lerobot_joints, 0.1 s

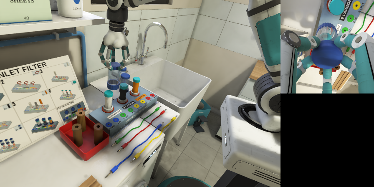R joints 1 29 83 0 67 -129, 657 -15 279, 0 0 -100, -60 80 0, 49, tips 0 -33 146, 31 -10 146, 19 26 146, -19 26 146, -31 -10 146. Torso joints 746. Base. Camera 350 576 599, 23 -79 -57, -92 -36 14
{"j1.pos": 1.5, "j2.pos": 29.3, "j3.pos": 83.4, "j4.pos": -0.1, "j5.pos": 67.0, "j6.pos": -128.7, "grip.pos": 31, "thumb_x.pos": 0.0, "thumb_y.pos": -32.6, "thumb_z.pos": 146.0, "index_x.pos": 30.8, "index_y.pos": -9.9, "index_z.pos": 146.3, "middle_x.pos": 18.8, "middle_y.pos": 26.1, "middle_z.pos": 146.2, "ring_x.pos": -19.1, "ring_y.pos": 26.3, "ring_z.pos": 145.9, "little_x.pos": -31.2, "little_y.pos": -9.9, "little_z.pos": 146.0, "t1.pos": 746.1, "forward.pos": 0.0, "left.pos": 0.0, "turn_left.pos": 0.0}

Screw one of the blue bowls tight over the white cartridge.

{"j1.pos": -1.3, "j2.pos": 30.9, "j3.pos": 82.2, "j4.pos": 0.3, "j5.pos": 67.0, "j6.pos": -135.0, "grip.pos": 21, "thumb_x.pos": 0.0, "thumb_y.pos": -17.6, "thumb_z.pos": 139.3, "index_x.pos": 8.4, "index_y.pos": -3.1, "index_z.pos": 135.7, "middle_x.pos": 6.0, "middle_y.pos": 7.7, "middle_z.pos": 136.4, "ring_x.pos": -6.6, "ring_y.pos": 8.7, "ring_z.pos": 136.4, "little_x.pos": -10.1, "little_y.pos": -3.3, "little_z.pos": 136.3, "t1.pos": 746.1, "forward.pos": 0.0, "left.pos": -0.1, "turn_left.pos": 0.0}
